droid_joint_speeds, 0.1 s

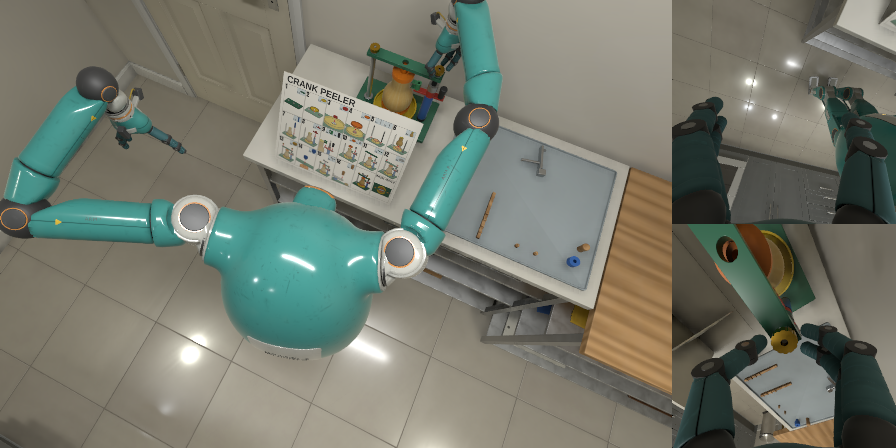R joints 110 50 -82 42 -77 102 -120, 608 -291 263, -1 1 -100, 72 -69 -1, 37, tips 0 -28 145, 12 26 146, -12 26 147. L joints 104 127 -70 127 -60 103 -63, 232 430 277, 0 0 -100, 0 -100 0, 126, tips 0 75 145, 12 -74 147, -12 -74 147. Torso joints 477. Base. Camera -169 -118 1131, 30 5 -95, 16 -99 0

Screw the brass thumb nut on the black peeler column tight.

[-0.02, -0.06, 0.08, -0.08, -0.08, 0.07, -1.93, 0.71, 0.000, 0.000, 0.000, 0.000, 0.000, 0.000, 0.000, 0.000, 0.000, 0.00, 0.00, -0.01, -0.01, -0.01, 0.00, -0.01, 0.00, 0.000, 0.000, 0.000, 0.000, 0.000, 0.000, 0.000, 0.000, 0.000, 0.000, 0.000, 0.000, 0.00]
